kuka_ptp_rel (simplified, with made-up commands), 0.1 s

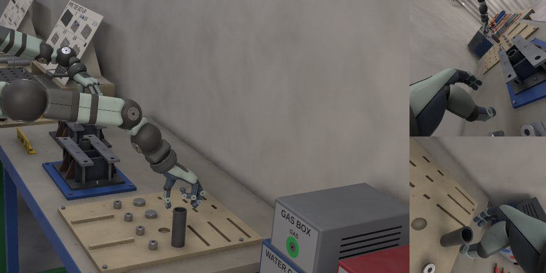R joints 131 70 33 73 41 -5 -66, 531 -573 977, 0 0 -100, 95 -31 0, 51, tips 12 8 104, 20 71 105, 5 71 105, -8 34 55. L joints 105 24 36 54 -26 -52 -70, 634 104 1020, 7 -34 -94, -19 92 -34, 50, tips 13 -8 104, 20 -71 105, 5 -71 106, -8 -34 55. Torso joints 761. Base. Camera -308 -1729 1645, 58 75 -33, 80 -59 7

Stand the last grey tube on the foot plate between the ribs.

R: PTP_REL {A1 -0.69, A2 -0.01, A3 -0.08, A4 -0.12, A5 -0.73, A6 0.00, A7 0.14}
R: GRIP(50.4)
